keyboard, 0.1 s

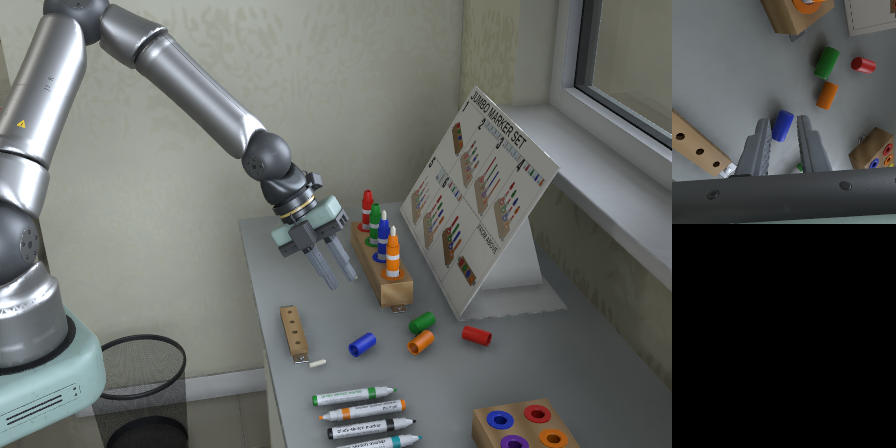R -9 666 1115, 49 85 -20, 83 -53 -17, 23. Base. Camera 763, -1 46 89, 100 2 0

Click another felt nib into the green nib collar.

> a4 f6 s14 i4 e6 j3
